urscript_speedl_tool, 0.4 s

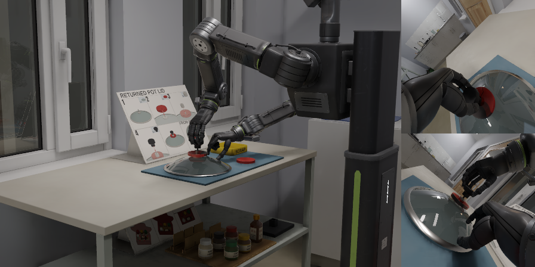R 50 451 2048, -48 85 -22, -77 -53 -35, 20, tips 13 17 105, 13 63 106, 5 36 63, -8 34 56, -18 33 50. L -10 382 1975, -1 100 -1, 58 1 81, 35, tips 12 -17 104, 17 -64 105, 3 -65 105, -10 -60 103, -23 -61 92. Base. Camera 494, 0 18 98, 100 0 0

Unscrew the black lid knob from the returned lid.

speedl(in_tool([0.001, 0.015, -0.025, 0.00, 0.00, 0.00]), a=5) # right
rq_move(166) # right
set_thumb([-0.001, 0.002, 0.000]) # right
set_index([0.000, 0.000, 0.000]) # right
set_middle([0.000, 0.000, 0.000]) # right
set_ring([0.000, 0.000, 0.000]) # right
set_little([0.000, 0.000, 0.000]) # right
speedl(in_tool([0.001, -0.033, -0.055, 0.00, 0.00, 0.46]), a=5) # left
rq_move(194) # left
set_thumb([0.000, 0.000, 0.000]) # left
set_index([0.000, 0.000, 0.000]) # left
set_middle([0.000, 0.000, 0.000]) # left
set_ring([0.000, 0.000, 0.000]) # left
set_little([0.000, 0.000, 0.000]) # left
set_base([0.000, 0.000, 0.000])
